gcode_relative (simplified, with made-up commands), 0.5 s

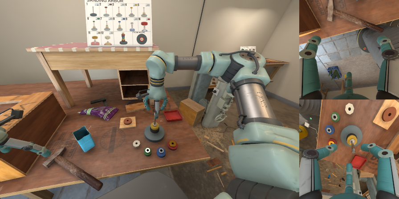R 456 -236 968, 0 0 -100, 92 -39 0, 67, tips 0 -42 146, 36 21 146, -36 21 146. L 398 269 986, 0 0 -100, 0 -100 0, 142, tips 0 82 147, 71 -41 147, -71 -41 147. Base. Head -25 33. Camera 106 -37 1300, 76 -35 -55, -42 -91 0

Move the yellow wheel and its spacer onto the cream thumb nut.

T1 G91 G1 X-0.2 Y0.3 Z-85.4 A-6.6 B-14.6 C0.8 S67.0
